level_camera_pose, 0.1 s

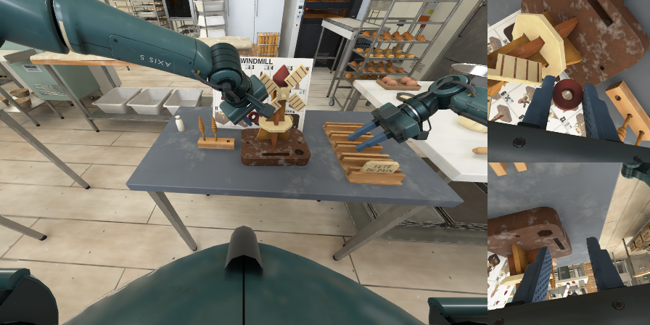R 344 312 390, -70 72 0, 0 0 -100, 40. L 31 257 438, 32 78 53, -77 54 -34, 31. Base. Head 0 46. Camera 449, 0 72 69, 100 0 0
R586578347430572500500500400040 L508564359532578553423554466031 B500500500 E500500

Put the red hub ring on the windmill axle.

R586578347430572499500500400040 L519558358530571564415550485000 E500499
